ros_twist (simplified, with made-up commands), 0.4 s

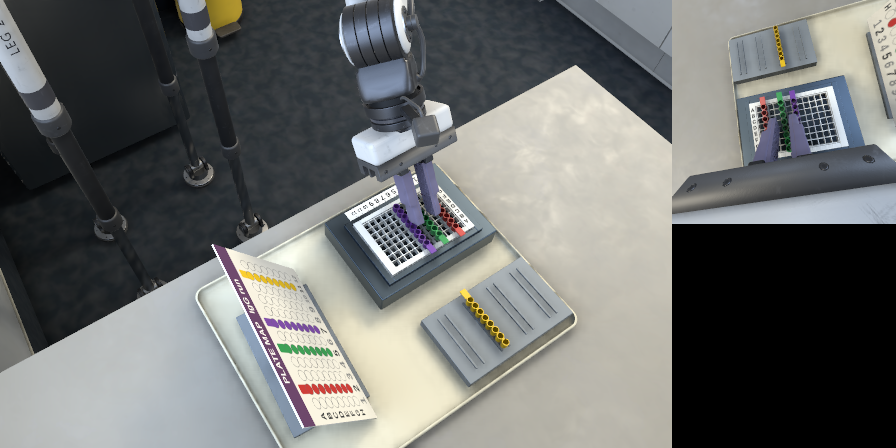R 749 121 66, 54 -6 -84, -10 -99 0, 15. Camera 988 -216 679, -40 33 -85, 63 78 0

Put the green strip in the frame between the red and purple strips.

twist: {linear: {x: 0.005, y: -0.002, z: 0.021}, angular: {x: 0.00, y: 0.00, z: 0.00}}
gripper: {position: 0.015}
